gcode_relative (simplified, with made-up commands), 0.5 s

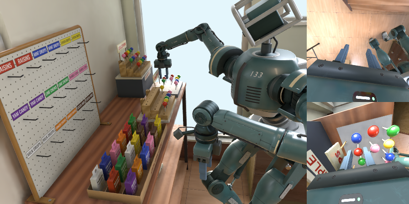R 174 -736 84, -1 1 -100, -82 57 1, 33. L 436 217 124, 0 0 -100, -72 -69 0, 53. Base. Camera 775 756 686, -29 -85 -44, -93 36 -9

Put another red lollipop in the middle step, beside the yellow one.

T1 G91 G1 X0.0 Y0.0 Z-9.6 A0.0 B0.0 C0.0 S22.3
